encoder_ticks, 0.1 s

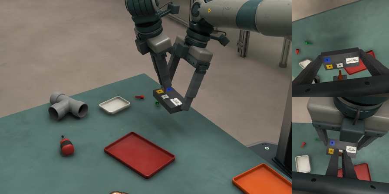R joints 94 -9 -88 47 -75 103 -124, 637 117 159, -28 -2 -96, -3 100 -1, 11. L joints 104 32 -108 118 74 -74 91, 605 122 106, 34 1 -94, -3 100 -1, 109. Torso joints 642. Camera 1130 1082 767, -35 -78 -52, -91 41 0
3119,1947,1045,2582,1195,3220,641,11,3226,2409,814,3389,2892,1206,3084,109,642

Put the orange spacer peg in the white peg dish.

3120,1978,1045,2617,1189,3211,643,0,3227,2409,815,3389,2892,1206,3084,99,642
